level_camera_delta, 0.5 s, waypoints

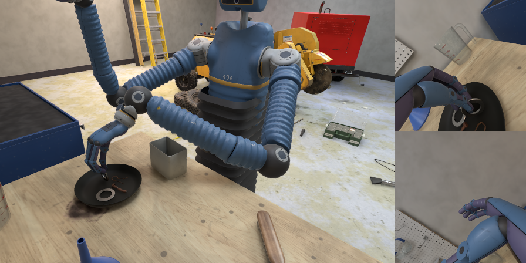R -472 -54 869, 36 -13 -92, -93 6 -37, 116, tips 15 -27 139, 23 111 142, 6 111 142, -11 111 137. L -277 453 619, -14 98 -15, 68 20 70, 2, tips 15 -33 144, 23 -50 142, 6 -50 142, -11 -50 137. Camera 512, 2 46 89, 100 -3 0

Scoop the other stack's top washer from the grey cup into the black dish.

R500500501500500500500 L485510485516500484498t500495499i499502500m500503499r500500500
